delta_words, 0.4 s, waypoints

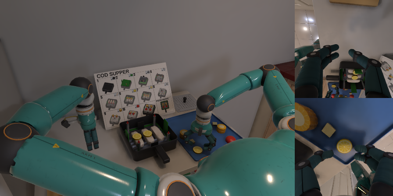R 235 680 694, 0 100 -1, 93 0 -36, 46, tips 0 -32 130, 12 31 130, -12 31 130. L -208 548 578, 1 100 0, -40 0 92, 24, tips 0 20 145, 12 -20 147, -12 -20 146. Base. Camera 712, 0 52 86, 100 0 0

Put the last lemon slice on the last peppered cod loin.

R right 2 down 19 away 2 ccw 1 close 1t500500500i500500500m500500500 L right 0 tipaway 0 close 1t500500500i500500500m500501500 B500500500
